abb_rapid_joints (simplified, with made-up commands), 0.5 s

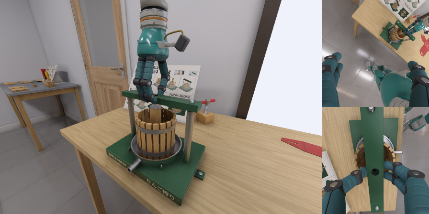R joints 100 22 -72 69 93 -93 -84, 495 44 196, 0 0 -100, -87 49 0, 26, tips 0 -22 145, 12 21 146, -12 21 146. L joints 90 134 -45 109 -40 96 -68, 251 413 485, 37 -30 -88, 3 -94 33, 126, tips 0 75 145, 12 -74 147, -12 -74 147. Torso joints 483. Base. Head 4 21. Camera 201 7 277, 93 7 -36, 8 -100 0
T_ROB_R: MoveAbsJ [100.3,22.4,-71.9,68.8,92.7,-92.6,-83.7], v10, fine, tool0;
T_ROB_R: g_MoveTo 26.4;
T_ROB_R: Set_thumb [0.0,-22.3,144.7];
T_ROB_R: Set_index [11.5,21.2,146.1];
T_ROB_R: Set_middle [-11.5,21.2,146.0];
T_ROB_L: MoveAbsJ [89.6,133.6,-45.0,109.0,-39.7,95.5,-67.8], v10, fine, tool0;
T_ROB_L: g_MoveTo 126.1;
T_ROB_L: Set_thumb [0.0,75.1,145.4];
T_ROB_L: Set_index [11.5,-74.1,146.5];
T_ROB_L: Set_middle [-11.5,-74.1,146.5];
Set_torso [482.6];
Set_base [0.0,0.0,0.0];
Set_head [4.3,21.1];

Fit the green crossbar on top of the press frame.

T_ROB_R: MoveAbsJ [99.7,22.4,-72.2,68.9,92.2,-92.1,-83.7], v20, fine, tool0;
T_ROB_R: g_MoveTo 24.5;
T_ROB_R: Set_thumb [0.0,-22.4,144.8];
T_ROB_R: Set_middle [-11.5,21.6,146.5];
Set_base [0.0,-0.2,0.0];
